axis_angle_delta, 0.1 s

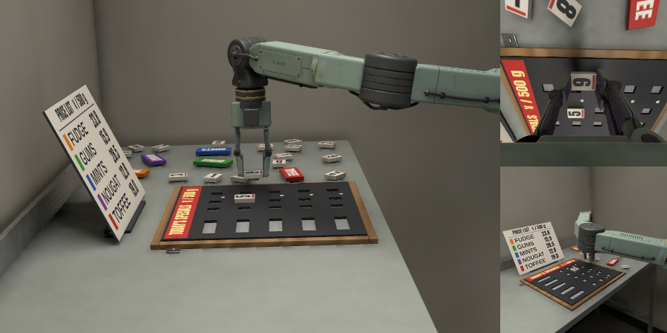R 795 -138 62, 0 -1 -100, -100 5 0, 41. Base. Camera 860 1618 485, -3 -97 -23, -100 4 -4

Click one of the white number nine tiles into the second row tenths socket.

position: 1.7 2.8 -1.0; rotation: 0.47 -0.46 -0.75 0.8; gripper: 3.2
